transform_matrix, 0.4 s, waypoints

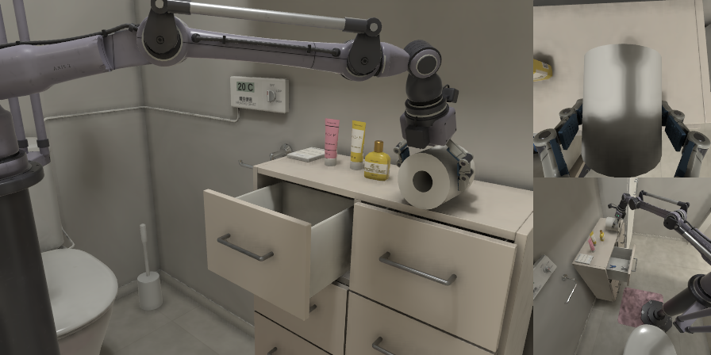R 767 71 241, 31 27 -91, 65 -76 0, 95. Camera 431 -643 475, 3 95 -30, 100 -4 -1
matrix: 0.691 0.653 0.312 0.767 0.594 -0.758 0.270 0.071 0.413 -0.002 -0.911 0.241; gripper: 0.095

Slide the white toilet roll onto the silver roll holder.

matrix: 0.691 0.653 0.310 0.766 0.594 -0.758 0.271 0.070 0.412 -0.003 -0.911 0.251; gripper: 0.092
